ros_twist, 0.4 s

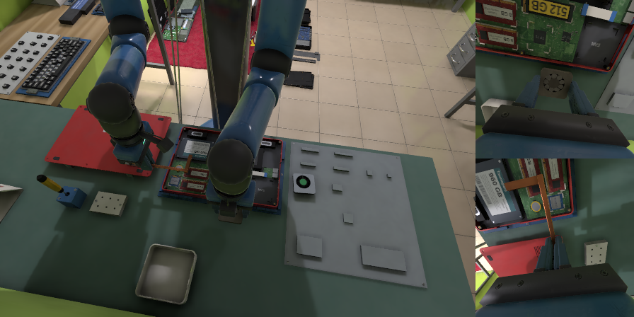R 442 -27 66, 0 0 -100, 99 15 0, 7. L 487 220 57, 0 1 -100, -14 99 1, 57. Base. Camera 681 287 633, -50 -14 -86, -30 95 2

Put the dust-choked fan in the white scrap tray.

right_twist: {linear: {x: 0.000, y: 0.000, z: 0.000}, angular: {x: 0.00, y: 0.00, z: 0.00}}
right_gripper: {position: 0.000}
left_twist: {linear: {x: 0.197, y: -0.115, z: 0.000}, angular: {x: 0.00, y: 0.00, z: 0.00}}
left_gripper: {position: 0.047}
cmd_vel: {linear: {x: 0.000, y: 0.000}, angular: {z: 0.000}}
